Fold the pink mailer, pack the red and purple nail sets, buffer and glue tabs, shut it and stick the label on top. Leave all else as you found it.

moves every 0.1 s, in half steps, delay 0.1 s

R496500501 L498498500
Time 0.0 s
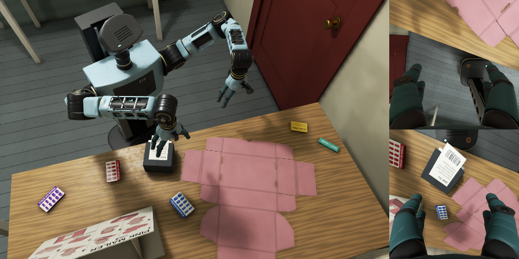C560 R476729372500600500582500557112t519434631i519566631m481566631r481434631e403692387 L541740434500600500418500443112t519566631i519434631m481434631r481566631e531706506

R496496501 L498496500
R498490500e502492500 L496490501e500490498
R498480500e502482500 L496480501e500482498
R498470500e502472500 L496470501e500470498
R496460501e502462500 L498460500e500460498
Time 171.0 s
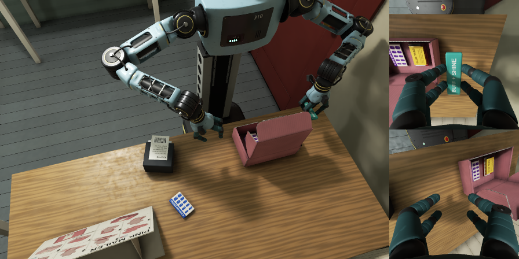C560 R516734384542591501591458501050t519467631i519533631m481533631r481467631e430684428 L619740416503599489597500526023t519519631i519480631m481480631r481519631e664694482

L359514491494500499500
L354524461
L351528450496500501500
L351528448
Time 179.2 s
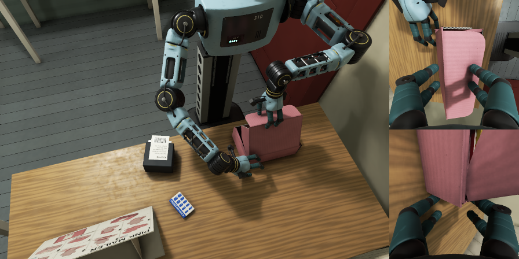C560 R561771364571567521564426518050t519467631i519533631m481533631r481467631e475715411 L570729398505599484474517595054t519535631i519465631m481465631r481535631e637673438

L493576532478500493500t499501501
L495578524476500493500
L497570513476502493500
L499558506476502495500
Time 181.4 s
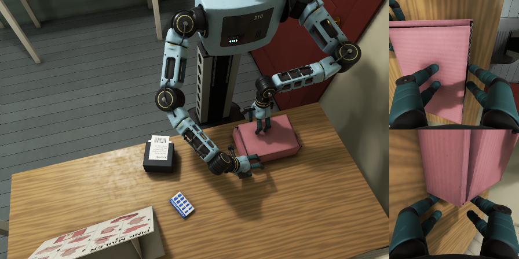C560 R561771364571567521564426518051t519466631i519533631m481533631r481467631e475715411 L567758408504599488475513596051t519533631i519466631m481466631r481532630e636688439

R485488487500506500500 L499490506500500500500
R460468458500514500500 L499448506494500499500m500499500
R426444447500524500500 L525428503489510498500t500512500i500489500m500488500r500512500
R401424461500530500500e402468512 L570436501491526498500t500524500i500476500m500476500r500524500e568452536
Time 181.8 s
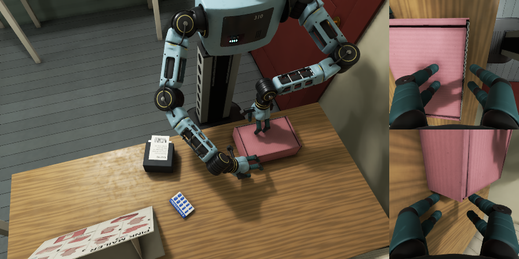C560 R558769361572567519565426516051t519466631i519533631m481533631r481467631e474714410 L567758409503599490475511596054t519535631i519465631m481465631r481535631e636688440

R383412483500532500500e375460528 L610454496496542499500t500528500i500470500m500471500r500530500
R377408499500532500500t500501500e370452540 L634466494500550500500
R388420505500538498500t500512500i500488500m500488500r500512500 L642468493500554500500t500510499
R407446507497552497500 L644470492500556500500t500503500
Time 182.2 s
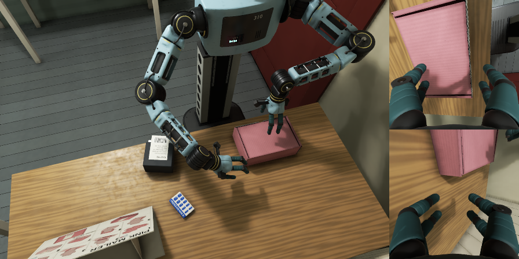C560 R540756355574567505567426504051t519466631i519533631m481533631r481467631e455707414 L582749408501599486494514599108t519563631i519438632m481439631r481562632e650680449

R426468507497564495500t500511500i500488500m500489500r500511500 L644470492500556498500i500499500r500501500
R434480507496572493500t500509498i500487497m500487497r500513497 L644470492502554498500
R438484508496574493500t500502500i500497500m500497500r500503500 L642472493502554498500
R441486509494574493500t500509497i500486496m500486496r500515495 L642472493500554500500
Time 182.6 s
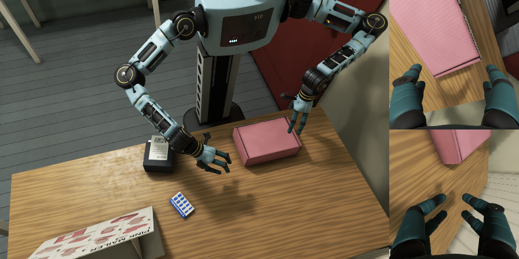C560 R525748355572566477564425482025t519480631i519521631m481521631r481480631e437699425 L606744406496599486527514595112t519566631i519434631m481434631r481566631e663676467

R443486511494572493500t500498501i500502501m500503501r500497501 L642472493500554500500
R445484510496572491500t500498501 L642470493500554498500e517484556
R446482508496572491500 L642470493500554498500e507482541
R444482505494574491500 L641470491500556498500
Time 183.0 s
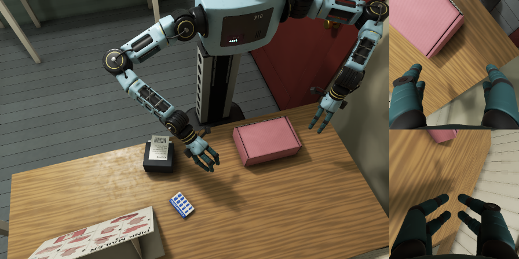C560 R514746355557563447548422459018t519482631i519516630m481516630r481484630e428689433 L631739405491599489556514582112t519566631i519434631m481434631r481566631e668674480

R441482501492576494500 L616476494500546498500
R440482499492578494500 L569486497500528498500
R449484499492566494500 L529494500
R465490500495542497500
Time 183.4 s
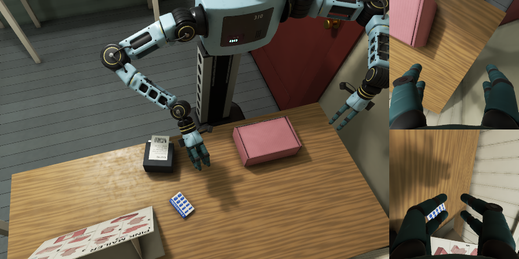C560 R504744356532559426524420446023t519480631i519519631m481520631r481480631e426689438 L651735404488599491576515564112t519566631i519434631m481434631r481566631e668672484

hold
hold
hold
hold
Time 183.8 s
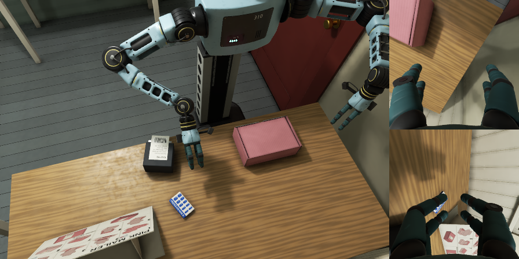C560 R500743355519558420513418444024t519480631i519519631m481520631r481480631e426692439 L652735403489599491577514563112t519566631i519434631m481434631r481566631e668672484

hold
L498498502
L498496500
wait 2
L498498500
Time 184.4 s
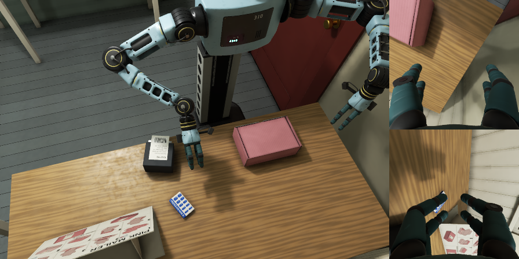C560 R500743355518558420513418444024t519480631i519519631m481520631r481480631e427692439 L652734403489599491577514563112t519566631i519434631m481434631r481566631e668672484

hold
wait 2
B496500497
B485499487
B471499473
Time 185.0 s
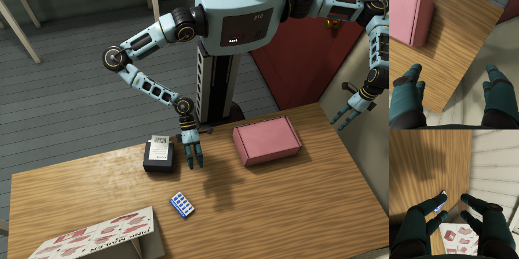C560 R499743356518558420513418444024t519480631i519519631m481520631r481480631e426692439 L651735403489599492577514562112t519566631i519434631m481434631r481566631e668672484

R494494512 B457499461
B448499454
B444499451
B445500451
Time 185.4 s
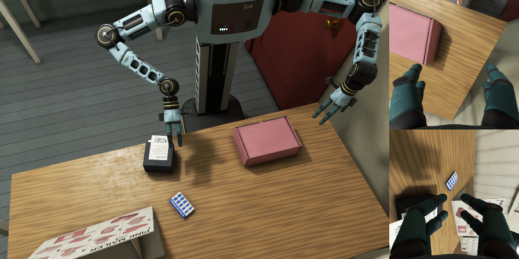C560 R476742382508557419506418443024t519480631i519519631m481520631r481480631e416691468 L633734410488599492584514552112t519566631i519434631m481434631r481566631e661672487

B451500456
B463499466
B477499479
hold
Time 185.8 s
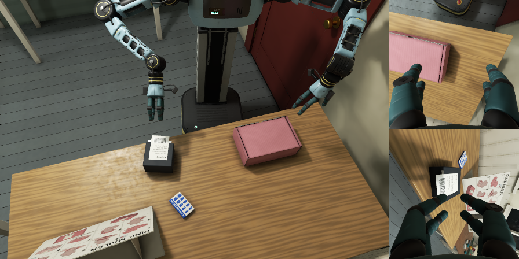C560 R458742409498557418499418443024t519480631i519519631m481520631r481480631e408693504 L616734418488599494590514542112t519566631i519434631m481434631r481566631e653672490

hold
hold
hold
hold
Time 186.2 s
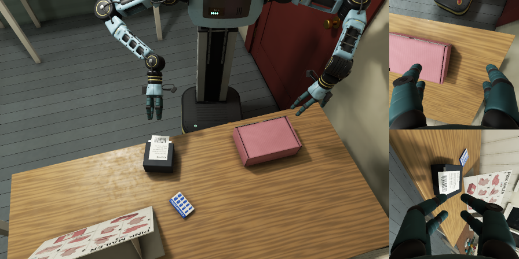C560 R457743408498558419499418442024t519480631i519519631m481520631r481480631e407693508 L616735416487599494590514542112t519566631i519434631m481434631r481566631e652672491

hold
L499498504
hold
hold
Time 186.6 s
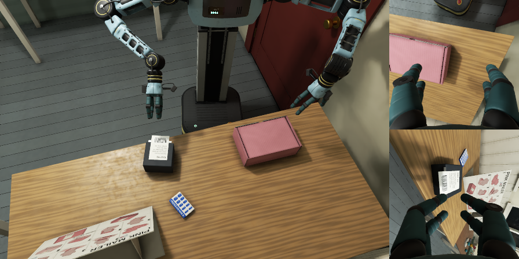C560 R457742409498558418499418442024t519480631i519519631m481520631r481480631e407692508 L616734418488599494590514542112t519566631i519434631m481434631r481566631e652672491

hold
hold
R513542501484502500500
R526584496469504501500
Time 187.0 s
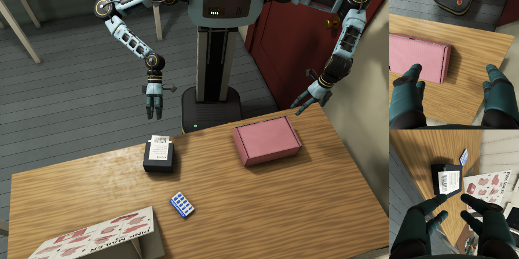C560 R457743409498557418499418443024t519480631i519519631m481520631r481480631e407692508 L616734417487599494590514542112t519566631i519434631m481434631r481566631e652672491

R532616487455504502500
R527616475451504503500
R522586468464500502500
R514548460t500506500i500496500m500496500r500505500e556562492
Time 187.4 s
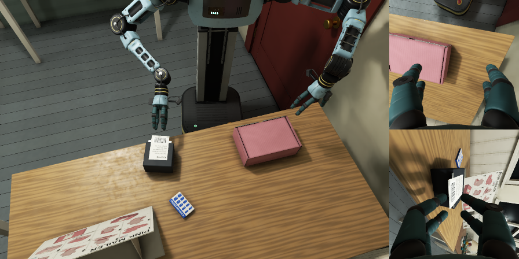C560 R461760405495536407498407465024t519480631i519520631m481520631r481480631e418714514 L616734417488599494590514542112t519566631i519434631m481434631r481566631e652672491

R504518456e529526473
R499506457t500506500i500496500m500496500r500505500e515512468
R498502472t500506500i500496500m500496500r500505500
Rt500506500i500496500m500496500r500505500
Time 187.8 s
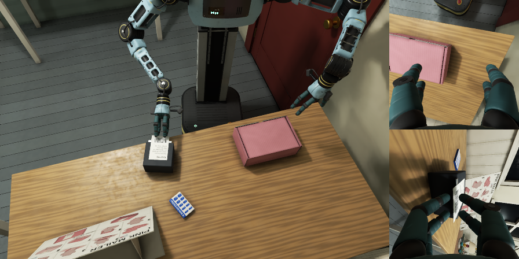C560 R462764397496531405499405469014t519486631i519516631m481517631r481484631e426722511 L616734417488599494590514542112t519566631i519434631m481434631r481566631e652672491

Rt500506500i500496500m500496500r500505500
Rt500506500i500496500m500496500r500505500
Rt500505500i500496500m500496500r500505500
Ri500496501m500496501r500505500
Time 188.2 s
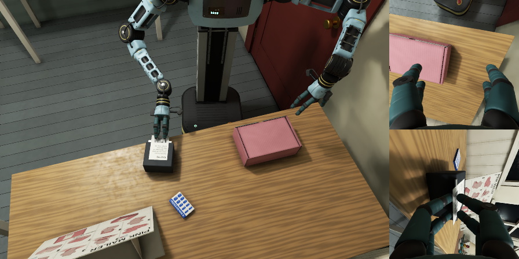C560 R462764396496531405498405469003t519493631i519512631m481512631r481490631e426722510 L616734417487599494590514542112t519566631i519434631m481434631r481566631e652672491

Ri500496501m500496501r500505500
Ri500501500m500495500r500504500
Rm500497500
R500496500t500505497i500494497m500495497r500505497
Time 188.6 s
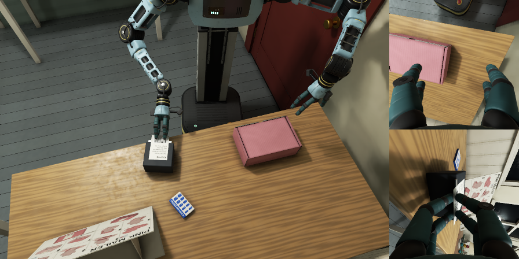C560 R462764396496531405499405469000t519494632i519510632m481509632r481494632e426722510 L616734417487599494590514542112t519566631i519434631m481434631r481566631e652672491

R500484500t500508496i500487495m500491495r500510495
R500468498t500510495i500484493m500487493r500513493
R498450500502500500500t500509496i500485494r500511494
R498434502504500499500i500486494
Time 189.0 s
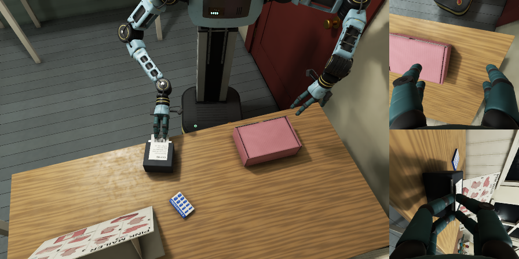C560 R462761396496531405499405469000t519496631i519508631m481508631r481496630e425721510 L616734417487599494590514542112t519566631i519434631m481434631r481566631e652672491

R499422506506500499500
R501414512506500501500r500510495
R504408526508500500500
R516410535508498500500e461444490
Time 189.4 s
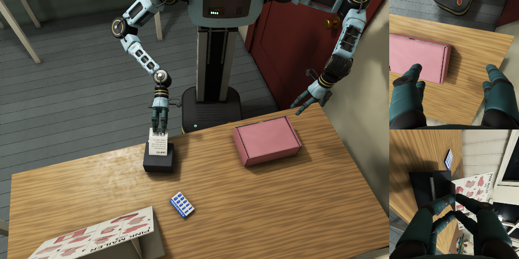C560 R462748397496534406498406466000t519496631i519508631m481508631r481496630e419715508 L616734417487599494590514542112t519566631i519434631m481434631r481566631e652672491

R558434532506496501500e494486481
R608466523504492499500e536540469
R644488513502490500500e573578459
R660496509500486500500e592586453
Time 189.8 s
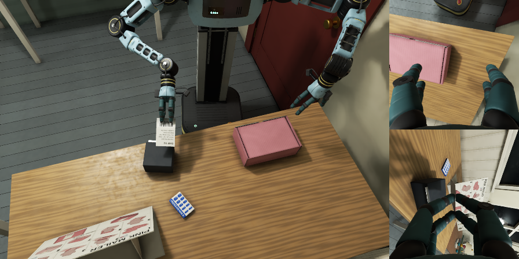C560 R474738402498538407499407462000t519496631i519508631m481508631r481496630e417711506 L616734418488599494590514542112t519566631i519434631m481434631r481566631e652672491

R662498511500486500500e600578451
R662496511500486500500e606568451
R660496511502486500500e612556452
R660498511502486500500e615544454
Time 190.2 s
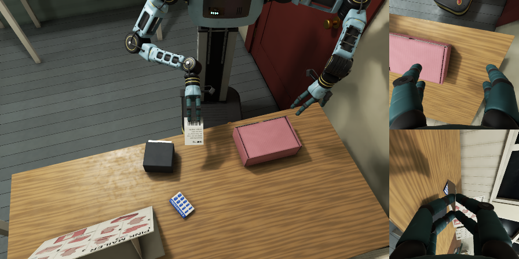C560 R502738403504538408502408462000t519496631i519508631m481508631r481496630e434725498 L616734417488599494590514542112t519566631i519434631m481434631r481566631e652672491

R660498511502486500500e617534455
R660498511502484500500e617524457
R660498511502484500500e618514461
R658498511502486500500e619504465
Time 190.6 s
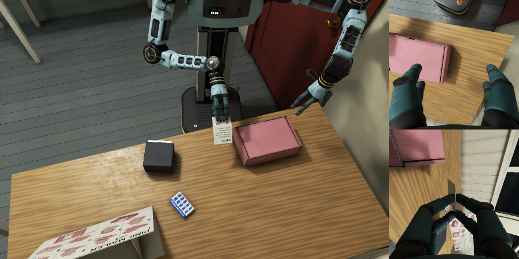C560 R530737404512539409506408461000t519496631i519508631m481508631r481496630e454732490 L616734417488599494590514542112t519566631i519434631m481434631r481566631e652672491

R658498511502486498500e622494468
R658498511502486498500e621486473
R658500509502486498500e622476477
R650498509502486500500e611464473
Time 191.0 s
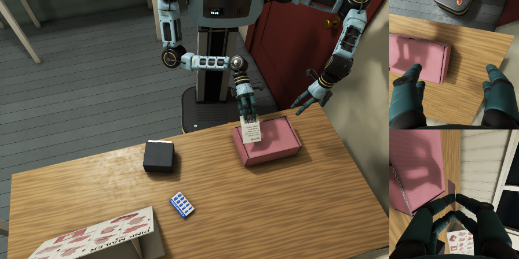C560 R558737406518540410508408461000t519496631i519508631m481508631r481496630e475732484 L616734417487599494590514542112t519566631i519434631m481434631r481566631e652672491

R605498509e575468477
R553500507
R513500503502496498500
hold
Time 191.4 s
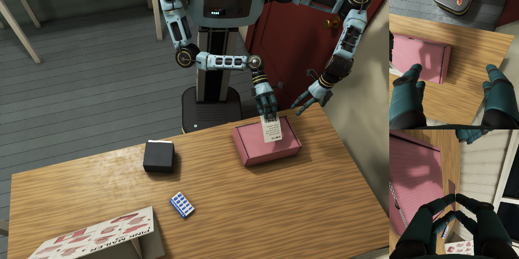C560 R575737407522540411511409461000t519496631i519508631m481508631r481496630e491727480 L616735417487599494590514542112t519566631i519434631m481434631r481566631e652672491

hold
hold
hold
R496500501
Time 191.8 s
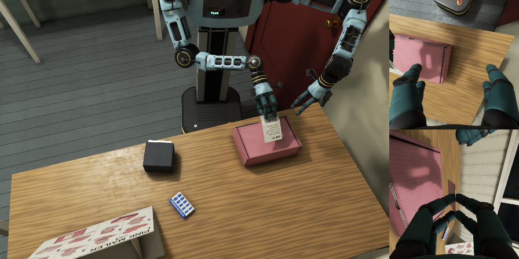C560 R575737407524541412510409461000t519496631i519508631m481508631r481496630e490727480 L616734417487599494590514542112t519566631i519434631m481434631r481566631e652672491

hold
R496500501
R496500501
hold
hold
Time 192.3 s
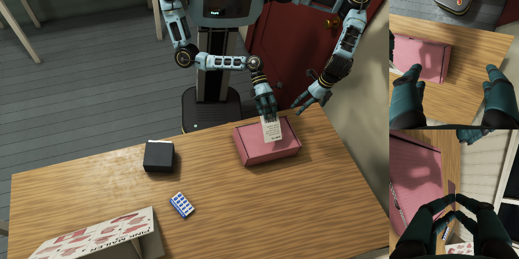C560 R575737406524541412510409461000t519496631i519508631m481508631r481496630e490727480 L616734417487599494590514542112t519566631i519434631m481434631r481566631e652672491

R505522485t500516491i500475485m500476486r500520488 L488516458504510489500
R510542471t500525483i500462471m500463472r500533474 L476534411508520480500
R509554469t500530477i500457461m500458463r500539465e515486486 L468548376510526473500
R503554479e506484482 L465550373510526471500
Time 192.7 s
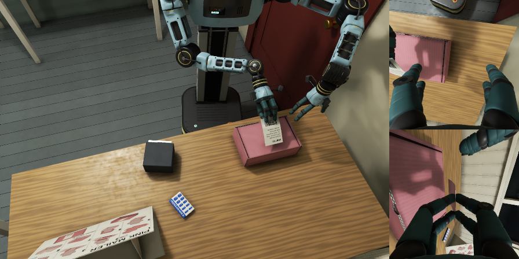C560 R576742404523541412510409461000t519497630i519507631m481506630r481496630e491727480 L615738409493600498593507535112t519566631i519434631m481434631r481566631e648672483

R498546498506500501500t500529478e501490487 L474532412505520478500
R495538513511500504500r500539465e499498496 L476518458
R493534522517500504500 L456532485
R495534524520500506500 L426556490
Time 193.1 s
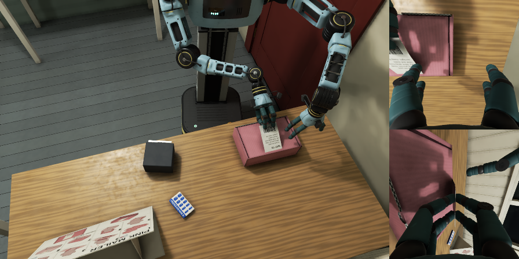C560 R576750403523544413511410457000t519498630i519507631m481506630r481496630e492725478 L610744394504600503597495525112t519566631i519434631m481434631r481566631e632675466

R494536520524500507500 L422570489498500498500
R493538514526500506500e507492494 L439568491
R494526510e504490491 L467560497
R498512509511500502500t500522485i500465474m500467475r500532476 L485550505
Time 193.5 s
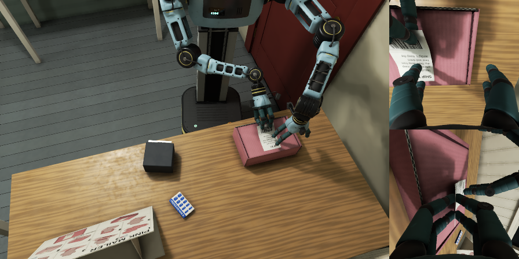C560 R575757406521556420514417445000t519498630i519507631m481506630r481496630e492726479 L599755392505600502597495525112t519566631i519434631m481434631r481566631e624680461

R499500504t500508496i500486494m500487494r500512494 L495530505
R498496502t500499500i500501500m500501500r500499500
R498492500t500497500i500503500m500503500r500497500
R500492498t500495500i500505500m500505500r500495500 L497510503m500501501
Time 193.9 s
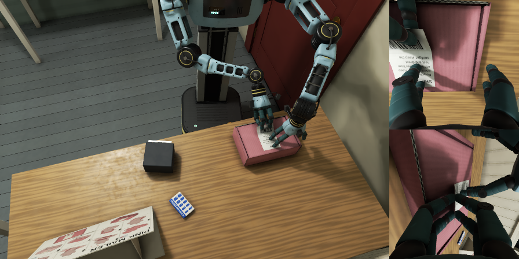C560 R575758406520559422515419443000t519496631i519508631m481508631r481495630e493724478 L598759393503600501597497525112t519566631i519433631m481433630r481566631e623683461

R500492498t500482500i500517500m500517500r500483500
R500492498t500480499i500513500m500513500r500481500 Li500501501
R500492498t500481499i500509500m500510500r500481499
R500492500t500488499r500487499 Li500502501m500502501
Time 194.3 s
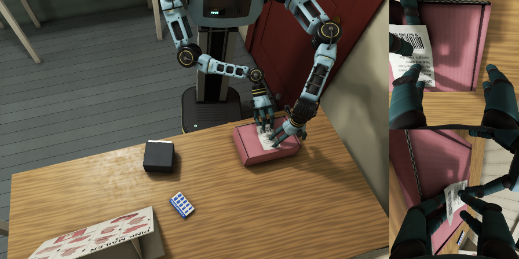C560 R575757405521559422515419443026t518479631i519521631m481520631r481480631e493724477 L598760392503600500597497525112t519566631i519433631m481433631r481566631e623683461

R498494502r500491499
R498494502t500502499i500490497m500491497r500507498
R498494502t500517496i500474490m500474490r500526492 L499508504
Rt500529489i500461477m500461477r500542479 Lm500502501
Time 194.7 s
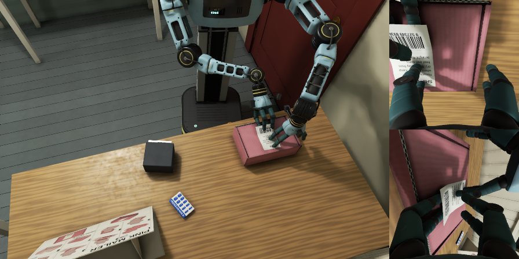C560 R576756405521559422515419443027t518475629i519518630m481518630r481476629e493724477 L598760392502600500597498525112t519566631i519434631m481433631r481566631e623683461

R498492500t500529487i500463474m500463475r500541475
R498488502t500513494i500484489m500483489r500525486 Lm500503502
R500488500t500506498i500493496m500493497r500516493 Li500503501m500504502
Rt500500501i500501501m500501501r500507498 Li500504501
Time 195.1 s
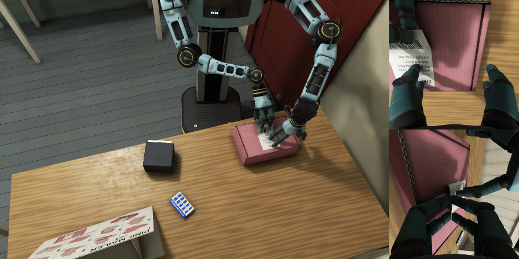C560 R575756404520559422515419443000t518489626i519500623m481501623r481490627e493724477 L598759393502600500597498525112t519566631i519432630m481432631r481566631e623683461

Rt500495502i500507503m500507503r500500501 Lm500505502
Rt500493503i500509504m500509504r500497502
Rt500492503i500509504m500509504r500494502 Li500504502
Rt500493502i500510504m500509503r500494501 Lm500505502
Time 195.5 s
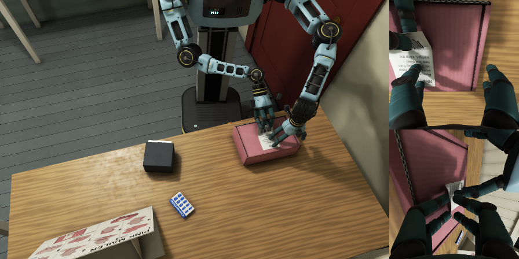C560 R575755404521559422514419443007t518484629i519507627m481508627r481486629e493723477 L598760393502600500597498525112t519566631i519433630m481433631r481566631e623683461

Rt500494501i500508502m500508502r500495500
Rt500499500i500502500m500502500r500499500 Lm500506502
R500498500t500503499i500495498m500496498r500504499
R500496498t500502500i500496499m500497499r500502500
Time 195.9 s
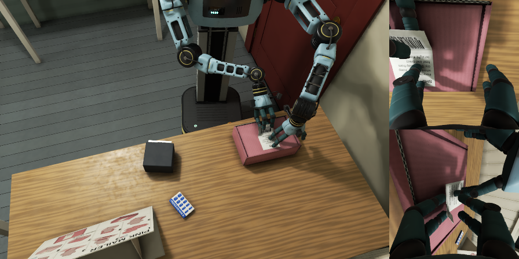C560 R575755405521559422515419443019t518479630i519514629m481515629r481481630e493723477 L598760393503600500597497525112t519566631i519434631m481433631r481566631e623683461

Rt500499499i500500499m500500499r500499500
R500494498t500493500i500510501m500510501r500493500 Lm500506502
Rt500490501i500513502m500512502r500490501 Lm500507502
R500496498t500490501i500512502m500511502r500490501
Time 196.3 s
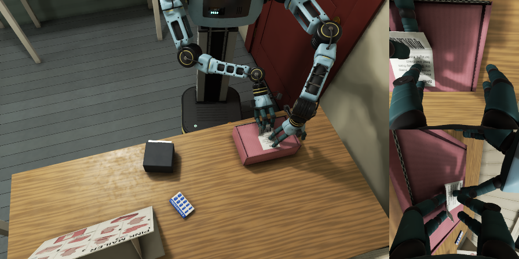C560 R576754404521559422515419443026t518475630i519517629m481518629r481477630e494723476 L598760393503600500597497525112t519566631i519434631m481433631r481566631e623683461

Rt500491501i500509502m500508502r500492501
Rr500494501 Li500504502
Rt500500501i500504501m500503501
Rt500507499i500491498m500491498r500510498 Lm500507503
